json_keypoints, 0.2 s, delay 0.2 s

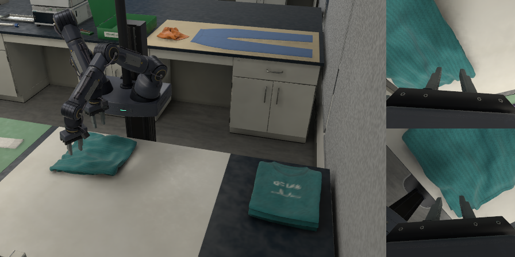R 339 -1 113, 0 0 -100, 87 -50 0, 38. L 574 0 112, -9 -15 -98, 87 -50 0, 40. Base. Camera 1819 888 1128, -82 -22 -53, -26 96 0
{"right": {"points": [338.8, -1.9, 233.1, 313.7, 13.1, 113.1, 364.5, -15.9, 113.1]}, "left": {"points": [584.9, 18.4, 230.6, 600.2, -14.5, 112.3, 548.3, 15.4, 112.5]}, "base": [0.0, 0.0, 0.000]}

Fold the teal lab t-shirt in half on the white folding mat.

{"right": {"points": [330.9, -49.2, 223.7, 302.4, -42.6, 103.7, 359.3, -55.9, 103.7]}, "left": {"points": [586.4, -28.9, 221.0, 610.9, -54.3, 102.5, 552.6, -40.5, 102.6]}, "base": [0.1, 0.0, 0.000]}
